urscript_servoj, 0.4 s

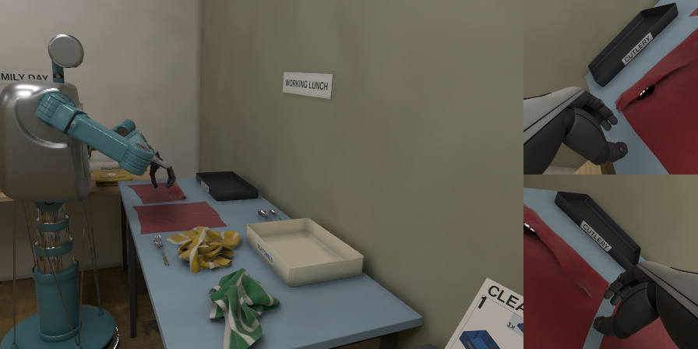R joints 65 28 -84 121 25 -95 87, 425 -64 72, 0 0 -100, 100 0 0, 32, tips 15 23 124, 21 70 125, 4 70 126. L joints 16 40 -25 133 20 -89 42, 417 232 72, 0 0 -100, -100 0 0, 32, tips 15 -24 124, 21 -70 125, 5 -71 126. Torso joints 344. Base. Camera 160 -1744 551, 38 89 -24, 92 -38 5
servoj([1.1282, 0.4940, -1.4709, 2.1183, 0.4306, -1.6517, 1.5149]) # right
rq_move(170) # right
set_thumb([0.015, 0.023, 0.124]) # right
set_index([0.021, 0.070, 0.125]) # right
set_middle([0.004, 0.070, 0.126]) # right
servoj([0.2783, 0.6987, -0.4278, 2.3139, 0.3416, -1.5582, 0.7360]) # left
rq_move(171) # left
set_thumb([0.015, -0.024, 0.124]) # left
set_index([0.021, -0.070, 0.125]) # left
set_middle([0.005, -0.071, 0.126]) # left
set_torso([0.344])
set_base([0.000, 0.000, 0.0000])

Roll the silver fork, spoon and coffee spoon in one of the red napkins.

servoj([1.1190, 0.5191, -1.4739, 2.1586, 0.4262, -1.6661, 1.5233]) # right
set_index([0.021, 0.071, 0.125]) # right
servoj([0.2468, 0.7162, -0.4151, 2.3492, 0.3422, -1.5634, 0.7471]) # left
rq_move(170) # left
